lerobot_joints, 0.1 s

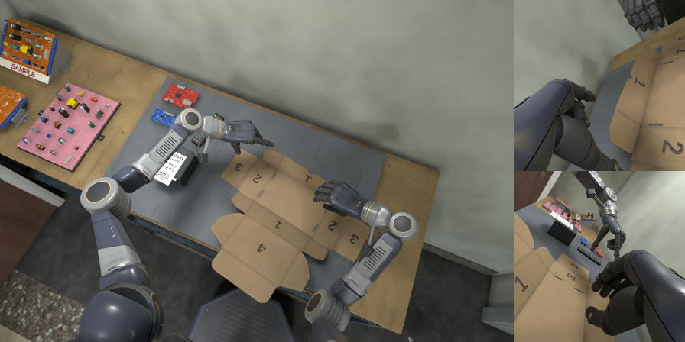R joints -6 37 25 77 55 -104 -74, 532 -81 1011, 10 49 -87, 19 85 50, 21, tips 15 29 124, 21 65 125, 4 65 125, -12 65 122, -28 67 109. L joints 43 74 -88 52 137 -57 -80, 631 176 998, 15 -37 -92, -37 84 -40, 72, tips 15 12 123, 15 -106 124, 7 -44 75, -10 -40 66, -21 -39 60. Torso joints 644. Base. Camera 196 -1 1949, 35 14 -93, 37 -93 0
{"right_j1.pos": -6.4, "right_j2.pos": 36.8, "right_j3.pos": 25.3, "right_j4.pos": 76.8, "right_j5.pos": 54.6, "right_j6.pos": -104.3, "right_j7.pos": -73.7, "right_grip.pos": 22, "right_thumb_x.pos": 15.0, "right_thumb_y.pos": 28.7, "right_thumb_z.pos": 124.3, "right_index_x.pos": 20.8, "right_index_y.pos": 65.0, "right_index_z.pos": 125.1, "right_middle_x.pos": 4.0, "right_middle_y.pos": 64.8, "right_middle_z.pos": 125.4, "right_ring_x.pos": -12.4, "right_ring_y.pos": 65.3, "right_ring_z.pos": 121.8, "right_little_x.pos": -27.9, "right_little_y.pos": 67.1, "right_little_z.pos": 109.1, "left_j1.pos": 43.0, "left_j2.pos": 74.4, "left_j3.pos": -88.4, "left_j4.pos": 51.9, "left_j5.pos": 136.9, "left_j6.pos": -57.2, "left_j7.pos": -80.2, "left_grip.pos": 75, "left_thumb_x.pos": 15.0, "left_thumb_y.pos": 12.2, "left_thumb_z.pos": 123.0, "left_index_x.pos": 14.9, "left_index_y.pos": -106.0, "left_index_z.pos": 123.5, "left_middle_x.pos": 6.6, "left_middle_y.pos": -43.8, "left_middle_z.pos": 74.9, "left_ring_x.pos": -9.9, "left_ring_y.pos": -40.4, "left_ring_z.pos": 66.0, "left_little_x.pos": -21.3, "left_little_y.pos": -39.0, "left_little_z.pos": 59.7, "t1.pos": 644.2, "forward.pos": 0.0, "left.pos": 0.0, "turn_left.pos": 0.0}

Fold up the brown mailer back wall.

{"right_j1.pos": -6.4, "right_j2.pos": 36.8, "right_j3.pos": 25.3, "right_j4.pos": 76.8, "right_j5.pos": 54.6, "right_j6.pos": -104.3, "right_j7.pos": -73.7, "right_grip.pos": 22, "right_thumb_x.pos": 14.8, "right_thumb_y.pos": 28.4, "right_thumb_z.pos": 124.1, "right_index_x.pos": 20.7, "right_index_y.pos": 65.1, "right_index_z.pos": 125.1, "right_middle_x.pos": 4.1, "right_middle_y.pos": 64.5, "right_middle_z.pos": 125.8, "right_ring_x.pos": -12.4, "right_ring_y.pos": 65.5, "right_ring_z.pos": 121.8, "right_little_x.pos": -27.8, "right_little_y.pos": 66.9, "right_little_z.pos": 109.0, "left_j1.pos": 34.8, "left_j2.pos": 73.7, "left_j3.pos": -87.3, "left_j4.pos": 42.1, "left_j5.pos": 138.1, "left_j6.pos": -53.1, "left_j7.pos": -80.9, "left_grip.pos": 75, "left_thumb_x.pos": 14.6, "left_thumb_y.pos": 12.0, "left_thumb_z.pos": 123.1, "left_index_x.pos": 14.8, "left_index_y.pos": -105.9, "left_index_z.pos": 123.6, "left_middle_x.pos": 6.6, "left_middle_y.pos": -43.8, "left_middle_z.pos": 74.8, "left_ring_x.pos": -9.9, "left_ring_y.pos": -39.8, "left_ring_z.pos": 66.4, "left_little_x.pos": -21.3, "left_little_y.pos": -38.9, "left_little_z.pos": 59.8, "t1.pos": 643.6, "forward.pos": -0.1, "left.pos": 0.0, "turn_left.pos": 0.0}
